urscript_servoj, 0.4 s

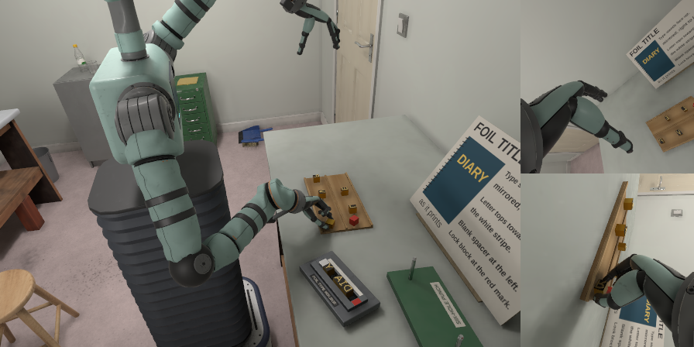R joints 3 38 -36 115 5 -59 10, 424 -230 872, 53 -47 -71, 66 75 0, 13, tips 13 22 104, 13 58 105, 5 36 61. L joints 130 34 -90 88 121 -92 109, 464 -53 1310, 0 0 -100, -100 0 0, 81, tips 13 10 103, 18 -89 104, 3 -90 105. Torso joints 352. Base. Camera 140 -924 1554, 13 82 -56, 97 -22 -10
servoj([0.0608, 0.6614, -0.6224, 2.0033, 0.0888, -1.0297, 0.1803]) # right
rq_move(214) # right
set_thumb([0.013, 0.022, 0.104]) # right
set_index([0.013, 0.058, 0.105]) # right
set_middle([0.005, 0.036, 0.061]) # right
servoj([2.2622, 0.5975, -1.5726, 1.5307, 2.1163, -1.6080, 1.8949]) # left
rq_move(0) # left
set_thumb([0.013, 0.010, 0.103]) # left
set_index([0.018, -0.089, 0.104]) # left
set_middle([0.003, -0.090, 0.105]) # left
set_torso([0.352])
set_base([0.000, 0.000, 0.0000])

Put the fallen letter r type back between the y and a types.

servoj([0.0592, 0.6603, -0.6236, 1.9970, 0.0832, -1.0218, 0.1807]) # right
rq_move(225) # right
set_thumb([0.013, 0.023, 0.104]) # right
set_index([0.013, 0.056, 0.105]) # right
set_middle([0.005, 0.036, 0.063]) # right
